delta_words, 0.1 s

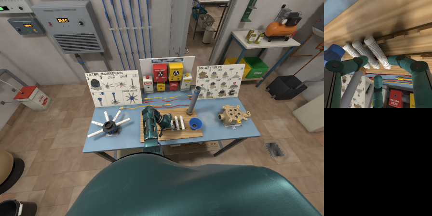R 61 781 408, 41 84 35, -65 0 76, 45, tips 0 -31 152, 27 15 153, -27 15 152. Base. Head -26 55. Camera 1711, 0 82 57, 100 0 0

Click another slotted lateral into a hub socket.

R right 2 down 4 away 1 close 1t500500500i500499500m500500500 B500500500
